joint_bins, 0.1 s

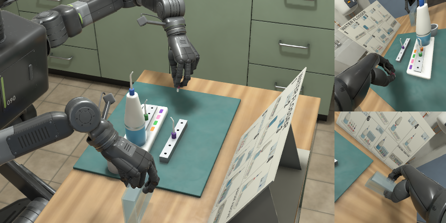R joints 114 44 -91 95 -104 69 -136, 602 -178 108, 0 0 -100, 98 19 0, 28, tips 15 23 124, 23 67 125, 6 67 125, -10 43 56, -22 42 51. L joints 110 73 -88 110 104 -57 4, 490 256 98, -2 -19 -98, -81 58 -10, 4, tips 15 -38 124, 24 -56 125, 6 -57 126, -10 -43 56, -22 -41 51. Torso joints 180. Base. Camera 1083 -901 954, -39 70 -60, 89 46 -4

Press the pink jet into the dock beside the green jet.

128 128 128 128 128 128 128 35 128 128 128 128 128 128 128 128 128 128 128 128 128 128 128 139 127 118 143 101 125 173 0 128 128 128 128 128 128 128 128 128 128 128 128 128 128 128 128 128 128 128
